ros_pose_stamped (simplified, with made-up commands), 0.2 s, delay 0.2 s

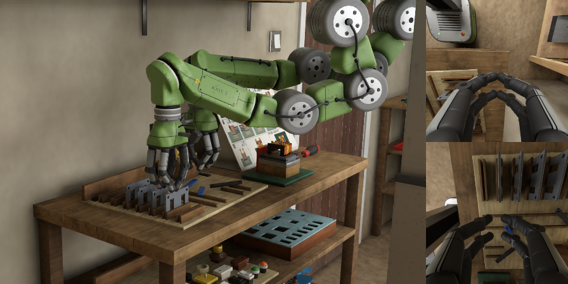R 414 279 126, -1 0 -100, 100 7 -1, 13, tips 18 -15 147, 18 15 146, -18 15 147, -18 -15 147. L 332 497 136, -1 0 -100, 0 100 0, 0, tips 18 7 146, 18 -6 146, -18 -6 146, -18 7 145. Base. Camera -526 1487 536, 58 -78 -22, -80 -60 2
right_pose: {position: {x: 0.4142, y: 0.2789, z: 0.1259}, orientation: {x: -0.683, y: -0.730, z: 0.002, w: 0.002}}
right_gripper: {position: 0.0133}
right_thumb: {thumb_x: 0.0185, thumb_y: -0.0146, thumb_z: 0.1468}
right_index: {index_x: 0.0184, index_y: 0.0147, index_z: 0.1464}
right_middle: {middle_x: -0.0184, middle_y: 0.0149, middle_z: 0.1466}
right_ring: {ring_x: -0.0184, ring_y: -0.0145, ring_z: 0.1469}
left_pose: {position: {x: 0.3323, y: 0.4968, z: 0.1358}, orientation: {x: -0.001, y: -1.000, z: 0.001, w: 0.004}}
left_gripper: {position: 0.0000}
left_thumb: {thumb_x: 0.0185, thumb_y: 0.0067, thumb_z: 0.1461}
left_index: {index_x: 0.0184, index_y: -0.0063, index_z: 0.1463}
left_middle: {middle_x: -0.0184, middle_y: -0.0064, middle_z: 0.1455}
left_ring: {ring_x: -0.0184, ring_y: 0.0067, ring_z: 0.1454}
base: {forward: 0.0000, left: 0.0000, turn_left: 0.000}

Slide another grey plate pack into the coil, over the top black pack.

right_pose: {position: {x: 0.4141, y: 0.2760, z: 0.1268}, orientation: {x: -0.683, y: -0.730, z: 0.001, w: 0.003}}
right_gripper: {position: 0.0132}
right_thumb: {thumb_x: 0.0185, thumb_y: -0.0146, thumb_z: 0.1471}
right_index: {index_x: 0.0184, index_y: 0.0150, index_z: 0.1465}
right_middle: {middle_x: -0.0184, middle_y: 0.0146, middle_z: 0.1468}
right_ring: {ring_x: -0.0184, ring_y: -0.0148, ring_z: 0.1470}
left_pose: {position: {x: 0.3323, y: 0.4940, z: 0.1372}, orientation: {x: -0.001, y: -1.000, z: 0.001, w: 0.004}}
left_thumb: {thumb_x: 0.0185, thumb_y: 0.0040, thumb_z: 0.1451}
left_index: {index_x: 0.0184, index_y: -0.0031, index_z: 0.1443}
left_middle: {middle_x: -0.0184, middle_y: -0.0032, middle_z: 0.1441}
left_ring: {ring_x: -0.0184, ring_y: 0.0034, ring_z: 0.1440}
base: {forward: 0.0006, left: 0.0359, turn_left: 0.002}
